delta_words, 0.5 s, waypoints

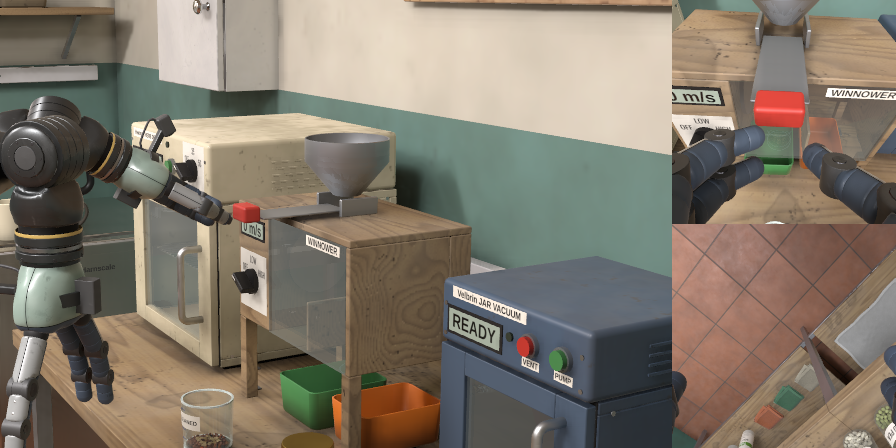R -256 384 980, 0 100 0, 26 0 96, 126, tips 0 -75 146, 12 74 147, -12 74 147. L -161 287 1459, 75 51 42, 49 0 -87, 25, tips 0 21 146, 12 -21 147, -12 -21 147. Camera 1465, 0 20 98, 100 0 0

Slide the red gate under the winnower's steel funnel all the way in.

R right 0 L right 10 down 10 away 3 close 25t500478492i500517495m500517495
